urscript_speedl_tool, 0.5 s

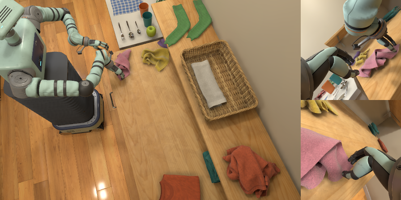R -258 1314 722, 1 100 -1, 81 -2 -58, 33, tips 13 17 104, 17 62 105, 3 62 105. L -353 1218 876, 59 81 -4, -81 59 5, 26, tips 12 -20 104, 17 -59 105, 3 -58 106. Base. Camera 2130, -3 93 38, 100 4 0

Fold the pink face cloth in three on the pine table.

speedl(in_tool([0.000, 0.000, 0.008, 0.00, 0.00, 0.00]), a=5) # right
rq_move(178) # right
set_thumb([0.000, 0.008, 0.000]) # right
set_index([0.000, -0.011, 0.000]) # right
set_middle([0.000, -0.009, 0.000]) # right
speedl(in_tool([0.000, 0.000, 0.000, 0.00, 0.00, 0.00]), a=5) # left
rq_move(172) # left
set_thumb([0.000, 0.000, 0.000]) # left
set_index([0.000, 0.000, 0.000]) # left
set_middle([0.000, 0.000, 0.000]) # left
set_base([0.000, 0.000, 0.000])
